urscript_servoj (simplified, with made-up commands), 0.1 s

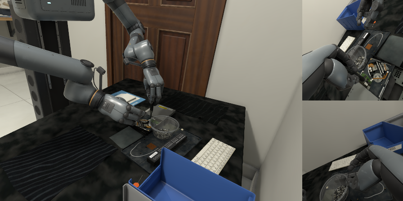R joints 36 50 -73 102 151 32 -16, 541 -29 638, 30 81 -50, 94 -34 1, 8, tips 16 29 123, 25 64 125, 6 44 75, -13 40 67. L joints 10 46 -52 113 9 -51 40, 484 124 619, 5 4 -100, -90 44 -3, 7, tips 16 -34 123, 24 -57 124, 6 -59 124, -14 -43 56. Torso joints 526. Base. Camera 883 -468 960, -50 74 -44, 81 59 7
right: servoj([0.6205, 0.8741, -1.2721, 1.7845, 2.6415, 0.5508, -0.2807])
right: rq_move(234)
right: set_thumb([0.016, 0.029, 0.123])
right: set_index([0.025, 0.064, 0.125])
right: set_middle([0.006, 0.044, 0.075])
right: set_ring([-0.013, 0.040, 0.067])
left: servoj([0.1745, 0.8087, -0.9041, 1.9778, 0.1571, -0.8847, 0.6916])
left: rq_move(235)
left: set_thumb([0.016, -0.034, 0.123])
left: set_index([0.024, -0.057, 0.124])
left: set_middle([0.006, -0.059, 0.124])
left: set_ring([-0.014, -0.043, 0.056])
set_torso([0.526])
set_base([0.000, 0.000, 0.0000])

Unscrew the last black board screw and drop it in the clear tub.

right: servoj([0.6215, 0.8728, -1.2726, 1.7821, 2.6427, 0.5503, -0.2809])
right: set_thumb([0.017, 0.029, 0.124])
right: set_index([0.025, 0.063, 0.125])
left: servoj([0.0976, 0.6164, -0.8539, 1.9257, -0.1126, -1.1154, 0.9545])
left: rq_move(255)
left: set_thumb([0.022, -0.069, 0.106])
left: set_index([0.023, -0.039, 0.116])
left: set_middle([0.006, -0.040, 0.114])
left: set_ring([-0.013, -0.042, 0.057])
